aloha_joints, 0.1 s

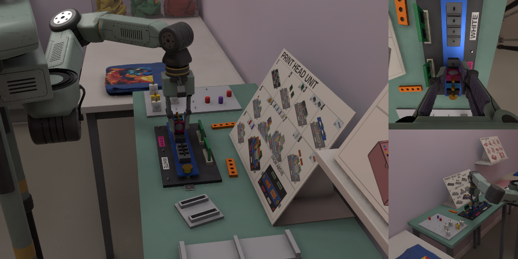R joints -79 109 71 131 64 91 48, 554 45 79, 0 0 -100, -97 23 0, 29. Torso joints 618. Base. Camera 182 -994 644, 33 82 -47, 93 -38 -1
[-1.371, 1.895, 1.243, 2.285, 1.115, 1.593, 0.831, 0.24, 0.618, 0.000, 0.000, 0.000]

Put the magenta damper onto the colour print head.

[-1.371, 1.893, 1.245, 2.286, 1.117, 1.591, 0.831, 0.36, 0.618, 0.000, 0.000, 0.000]
